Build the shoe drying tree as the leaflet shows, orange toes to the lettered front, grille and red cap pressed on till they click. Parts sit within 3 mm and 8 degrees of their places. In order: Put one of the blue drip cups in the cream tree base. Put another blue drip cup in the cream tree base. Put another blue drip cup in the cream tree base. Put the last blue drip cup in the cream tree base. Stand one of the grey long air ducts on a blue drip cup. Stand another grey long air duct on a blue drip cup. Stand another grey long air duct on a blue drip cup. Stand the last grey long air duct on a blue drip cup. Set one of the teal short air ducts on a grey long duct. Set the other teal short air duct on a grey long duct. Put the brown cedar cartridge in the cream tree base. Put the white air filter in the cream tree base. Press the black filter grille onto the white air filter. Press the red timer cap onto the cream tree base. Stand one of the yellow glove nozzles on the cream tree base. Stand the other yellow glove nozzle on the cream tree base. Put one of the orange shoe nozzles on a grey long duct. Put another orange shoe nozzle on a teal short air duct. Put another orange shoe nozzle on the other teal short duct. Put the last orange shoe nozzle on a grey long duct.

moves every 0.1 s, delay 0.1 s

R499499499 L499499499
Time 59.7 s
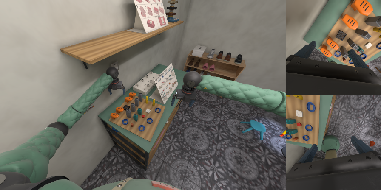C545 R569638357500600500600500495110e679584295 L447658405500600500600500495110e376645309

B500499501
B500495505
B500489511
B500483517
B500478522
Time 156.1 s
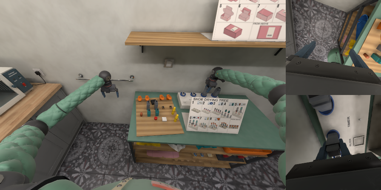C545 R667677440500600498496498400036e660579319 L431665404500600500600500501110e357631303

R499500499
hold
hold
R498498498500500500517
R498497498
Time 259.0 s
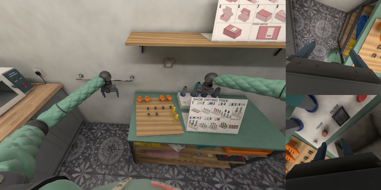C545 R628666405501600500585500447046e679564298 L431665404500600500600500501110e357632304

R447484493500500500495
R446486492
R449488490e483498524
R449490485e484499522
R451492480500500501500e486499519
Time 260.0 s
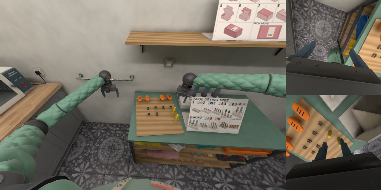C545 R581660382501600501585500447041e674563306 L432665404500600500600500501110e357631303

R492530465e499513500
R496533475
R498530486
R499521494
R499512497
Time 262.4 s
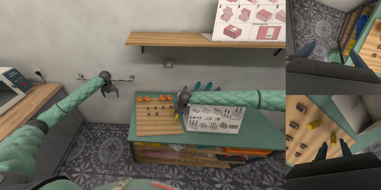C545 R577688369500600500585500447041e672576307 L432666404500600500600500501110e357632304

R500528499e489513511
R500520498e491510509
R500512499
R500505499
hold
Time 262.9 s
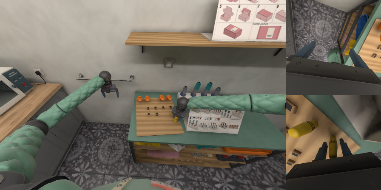C545 R578698369500600500585500447041e670580308 L432665404500600500600500501110e357632303

hold
R500499499500500500475
hold
hold
hold
hold
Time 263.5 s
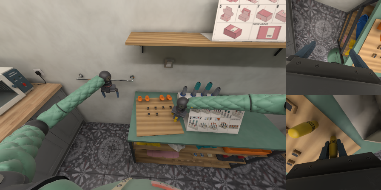C545 R578698369500600500585500447024e670580309 L432665404500600500600500501110e357632304

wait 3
R500484498
R500469499
R501459500500502500500
R501455501500503500500e504480499
R503449506500504500500
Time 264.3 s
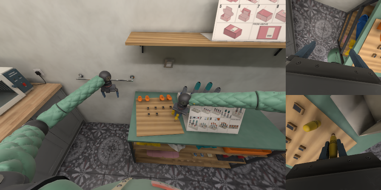C545 R578683369500600501583500445024e673573306 L432665404500600500600500501110e357632304

R505447511499504500500
R509451520499504500500
R513455528500504500500
R519467536500504500500e495487508
R524478541500505500500e492490512
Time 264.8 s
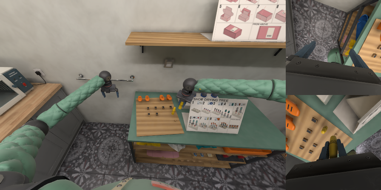C545 R584660382500600500579500439024e675563304 L432666404500600500600500501110e357632304

R530487542500505500500 Le505501505
R537492539500504499500
R545493527501503499500
R552497513501503500500
R555498503
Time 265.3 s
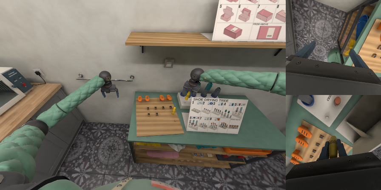C545 R605655399500600500574500433024e678560301 L432666404500600500600500501110e357631303

R555500500
R555504500
R555506502500500499500
R554508504e503505494
R553509504e502503496
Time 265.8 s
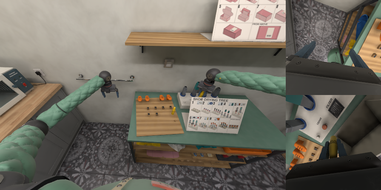C545 R634659401500600500574500433024e684563291 L431666404500600500600500501110e357632304

R554510504e500505500
R552510505e499507501
R553510506
R552511506
R552512507
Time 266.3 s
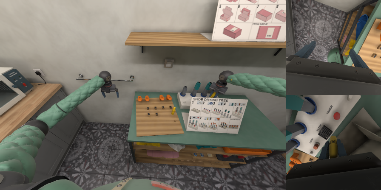C545 R664665405500600500574500433024e685565287 L431665404500600500600500501110e356631304

R551513507
R549514508
R547515507e488514520
R540515506e486512523
R531513504
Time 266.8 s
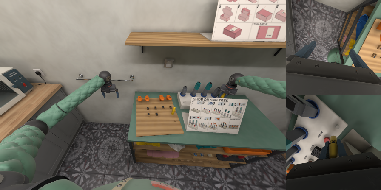C545 R690675409500600500574500433024e682570291 L431666404500600500600500501110e356632303

R518510502
R509507500
R503503499
hold
hold
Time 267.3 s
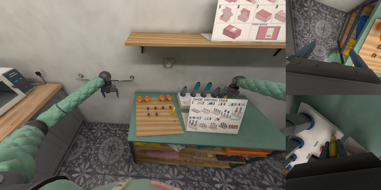C545 R695679410500600500574500433024e681573293 L431666404500600500600500501110e356632303

hold
hold
hold
R498497499
R498496499
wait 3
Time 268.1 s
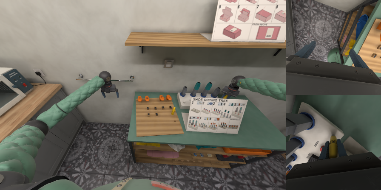C545 R695679411500600500574500433024e681573293 L431666404500600500600500501110e356632303

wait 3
R498499498
R498500498
R499502499
R499503499
R499504499
R499503499
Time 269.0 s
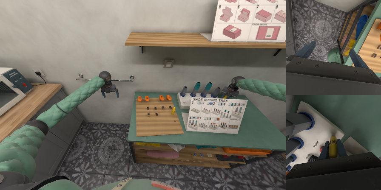C545 R695681410500600500574500433024e680574294 L431666404500600500600500501110e356632303

R499503499
R499504498
R499504499
R499503499
R499503499
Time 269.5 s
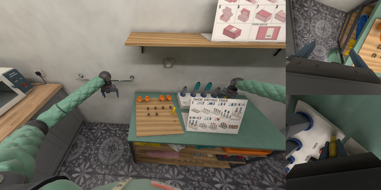C545 R695684411500600500574500433024e680576295 L431666404500600500600500501110e356632303

R499503498
R499503498
hold
hold
R499498499500500500517
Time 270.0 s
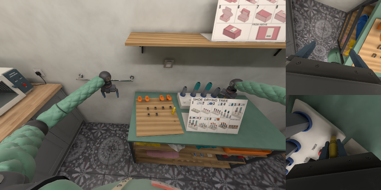C545 R695686411500600500574500433024e679577295 L431666404500600500600500501110e356632303

hold
hold
R499496499
R498487498
R498476498
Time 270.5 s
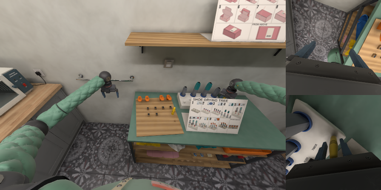C545 R695685410500600500574500433041e680576294 L431666404500600500600500501110e356632303

R496461497
R491450495
R482448491
R471456487500499500500e506481493
R459470486500497500500e504486494
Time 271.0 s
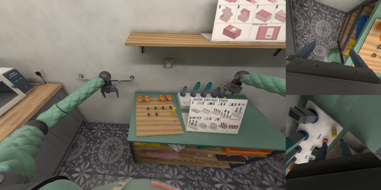C545 R688663407500600501574500433041e686565286 L431666404500600500600500501110e356632303

R449483486499495500500
R445495488499494500500
R443498491500493500500
R444498494500493501500
R442495496500493501500e491499519
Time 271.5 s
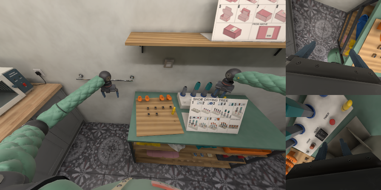C545 R660658402501600501581500442041e687563283 L431666404500600500600500501110e357632304

R443493498500494500500e489498523
R443492499500494500500e487499526
R442492499499493500500
R443492498499493501500
R443494497500493501500
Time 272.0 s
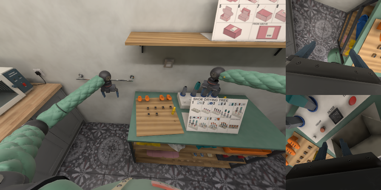C545 R630655401501600500588499452041e683561292 L431665404500600500600500501110e357631304

R443494496500493500500e484500527
R443494494500494500500e482500529
R444496492500494500500e482501528
R444500488500493500500e481503528
R445504486500493500500e481506527
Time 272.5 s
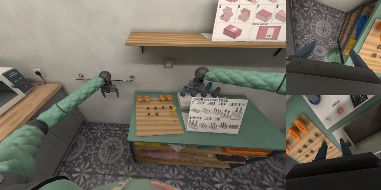C545 R600654397501600500593499463041e676560303 L432666404500600500600500501110e357632303

R449510484500494501500e481507526
R453519482500494501500
R460529483500493501500
R471538486500494500500
R483538491500495500500
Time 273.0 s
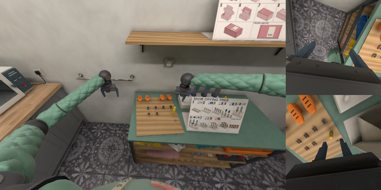C545 R578665389500600500597500474041e669565313 L432664404500600500600500501110e357631304

R491534494500495500500
R498523497
R500513498
R500505498
R500501499
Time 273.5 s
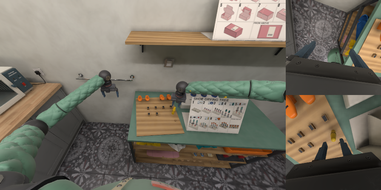C545 R576677388500600500598500479041e666571315 L432664404500600500600500501110e357631303

hold
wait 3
R501499499
hold
R501499498
hold
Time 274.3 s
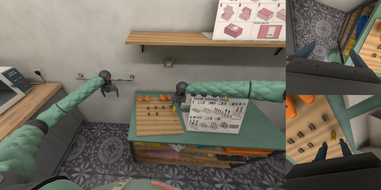C545 R576678388500600500598500478041e666571315 L432664404500600500600500501110e357631304

hold
hold
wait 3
R501506500
R501514500
R500523500
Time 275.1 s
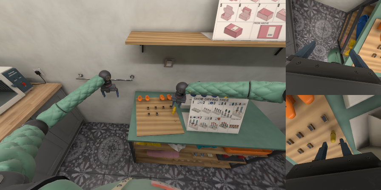C545 R576681389500600500598500478041e666573315 L432664404500600500600500501110e357631304

R500528499
R501530499
R500528499
R500520499
R500512498
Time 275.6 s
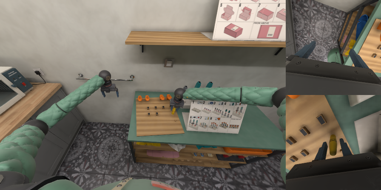C545 R576696388500600500598500479041e662580317 L432664404500600500600500501110e357631303

R500504499
R500500499
hold
R501498499500500500475
hold
hold
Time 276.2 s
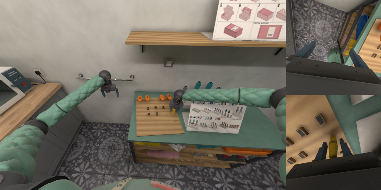C545 R576697389500600500598500479041e662581317 L432664404500600500600500501110e357631304

hold
hold
hold
hold
R500499499500500500490
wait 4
R500484499e499492503
R501470500
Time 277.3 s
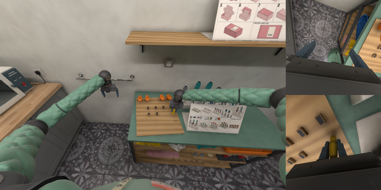C545 R576697388500600500598500479024e663580317 L432664404500600500600500501110e357631304

R508465506
R515469512
R525471522
R531476528
R534477532
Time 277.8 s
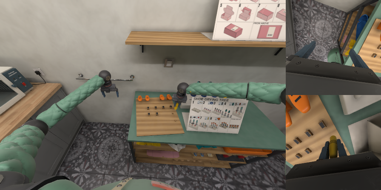C545 R584681396500600500598500479024e667572314 L432664404500600500600500501110e357631304

R535479533
R537483529e497495504
R539488523e498495503
R533497515e496502505
R525506510
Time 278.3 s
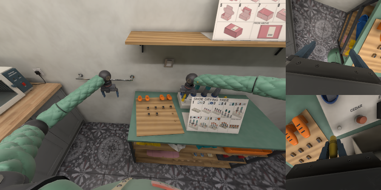C545 R603672411500600500598500479024e668568313 L432664404500600500600500501110e357631303

R514509505
R505508501
R501504500
hold
R499498499
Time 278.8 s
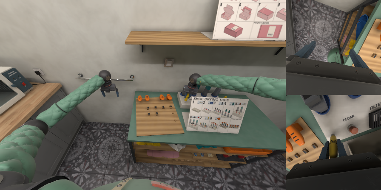C545 R609676414500600500598500479024e668570313 L432664404500600500600500501110e357631303

hold
hold
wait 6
R499498498
hold
hold
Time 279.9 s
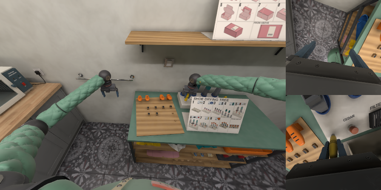C545 R608676414500600500598500479024e668570313 L432664404500600500600500501110e357631304

hold
R500499499
R500501500
R499503500500500499500
R499504499
R499504498
R500504498
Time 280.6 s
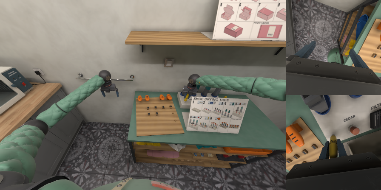C545 R608679414501600500598499478024e667571314 L432664404500600500600500501110e357631303

R500504499
R500504499
R500504499
R499505499
R499504499
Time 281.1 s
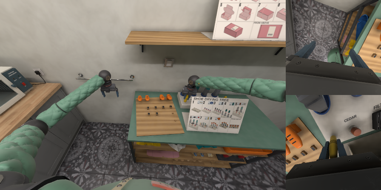C545 R608682414501600500598499479024e666573314 L432664404500600500600500501110e357631304

R500504499
R500504499
hold
hold
hold
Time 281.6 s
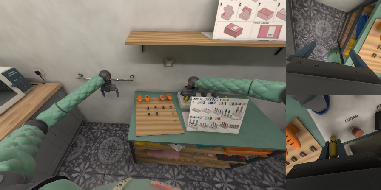C545 R608684414501600500598499478024e666574315 L432664404500600500600500501110e357631304

R500499499500500500517
hold
R499498499
R499496499
R500488499
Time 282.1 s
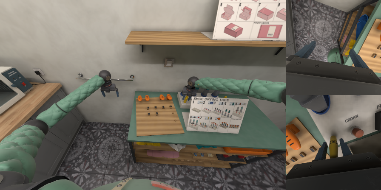C545 R608684414501600500598499478041e666574314 L432664404500600500600500501110e357631303

R500481498
R500476498500501500500
R500476498500502500500
R500480499500507500500
R500483499500512500500
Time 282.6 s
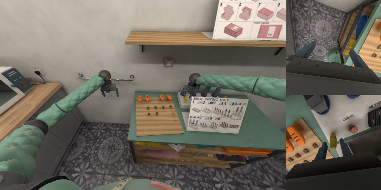C545 R608673414501600500596499474041e668569312 L432664404500600500600500501110e357631304

R499485499500515500500e495497506
R499484499500517500500e496495505
R499482498500519500500e497495504
R499482498500519500500e496497505
R499482499500519500500
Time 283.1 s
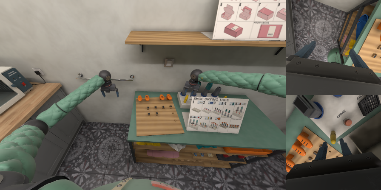C545 R608665414501600500583499445041e670566311 L432664404500600500600500501110e357631303

R499482498500519500500
R498484497500518500500
R496483498500519500500
R492487498500519500500
R487490499500518500500
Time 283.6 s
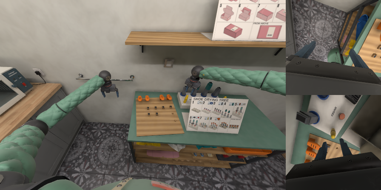C545 R606658413500600499559499419041e670564310 L432665404500600500600500501110e357631303

R484493500500519500500
R484496501500518500500e488502514
R484498501500518500500e488501514
R483498501500519500500e486502516
R483499501500519500500
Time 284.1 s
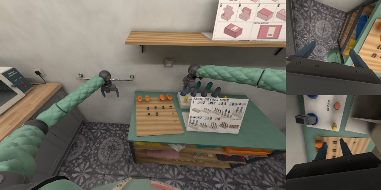C545 R598656414500600499528499404041e667562314 L432664404500600500600500501110e357631303

R484499502501519500500
R484502502501518500500
R484501503500518500520
R485502504500519500500
R486503504500519500500
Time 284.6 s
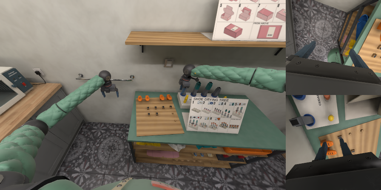C545 R590658416500600499493499400042e663564319 L432665404500600500600500501110e357631303

R486505505500519500500
R487505505501518500500e483506517
R489506505501518500500e485506514
R489507506500518500500e484508514
R490508506500519500500
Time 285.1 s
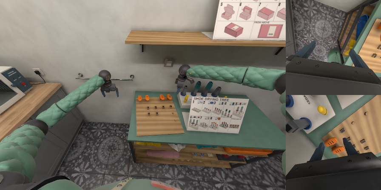C545 R583661419500600500459500409061e658565324 L432664404500600500600500501110e357631303

R490510506500519500500
R491510506500519500500
R493510506501518500500
R493510506501518500500
R492510506500519500500
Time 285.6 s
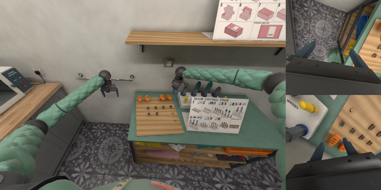C545 R578667423500600500431500428061e652569328 L432664404500600500600500501110e357631303

R493511507500519500500
R494512507501519500500
R495512506501518500500
R496512505500519500500e483510511
R496512505500518500500
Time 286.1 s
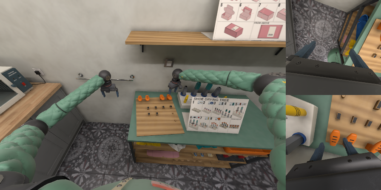C545 R575675427500600500410500457061e647574332 L432664404500600500600500501110e357631303

R496512505500518500500
R496513504500518500500
R498511504501517500500
R498509503501514500500
R499507501500510500500
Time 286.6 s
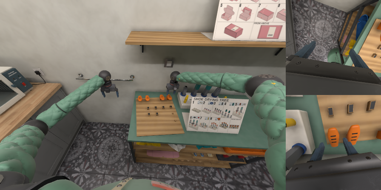C545 R573682430500600500401500487061e643578334 L432665404500600500600500501110e357631303

R500506500500506500500
R501505499500503500500
R501502499
hold
hold
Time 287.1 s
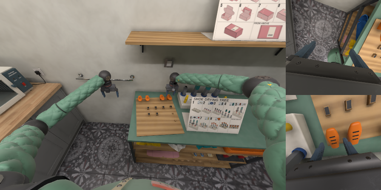C545 R573684430500600500400500492061e642580334 L432665404500600500600500501110e357631303

hold
hold
R501499499
R502499499
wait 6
R500505497
R500512496
R500519497
